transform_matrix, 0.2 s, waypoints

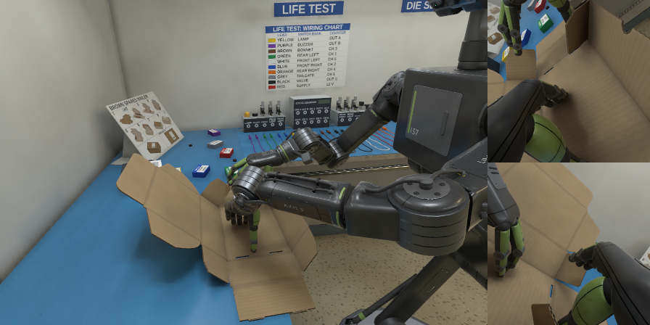R 546 -110 972, 44 3 -90, 90 5 44, 96, tips 16 -7 123, 21 104 125, 4 106 125, -12 107 122, -28 104 102. L 560 41 915, 2 -2 -100, -15 99 -2, 96, tips 15 9 123, 21 -106 124, 5 -106 125, -13 -107 121, -28 -103 103. Base. Camera 589 655 1365, -4 -93 -38, -100 6 -4
right matrix: -0.056 0.897 0.438 0.546 0.998 0.049 0.027 -0.110 0.002 0.439 -0.899 0.972; gripper: 0.096; thumb: 0.016 -0.007 0.123; index: 0.021 0.104 0.125; middle: 0.004 0.106 0.125; ring: -0.012 0.107 0.122; little: -0.028 0.104 0.102
left matrix: -0.988 -0.155 0.024 0.560 -0.155 0.988 -0.017 0.041 -0.021 -0.020 -1.000 0.915; gripper: 0.096; thumb: 0.015 0.009 0.123; index: 0.021 -0.106 0.124; middle: 0.005 -0.106 0.125; ring: -0.013 -0.107 0.121; little: -0.028 -0.103 0.103
base: 0.000 0.000 0.000

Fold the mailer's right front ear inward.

right matrix: -0.053 0.854 0.517 0.531 0.999 0.042 0.032 -0.157 0.005 0.518 -0.856 0.982; index: 0.021 0.106 0.124; ring: -0.012 0.106 0.122
left matrix: -0.988 -0.157 0.009 0.557 -0.157 0.987 0.020 0.045 -0.012 0.019 -1.000 0.903; gripper: 0.085; thumb: 0.017 0.007 0.124; index: 0.022 -0.106 0.124; middle: 0.005 -0.100 0.127; little: -0.028 -0.105 0.102
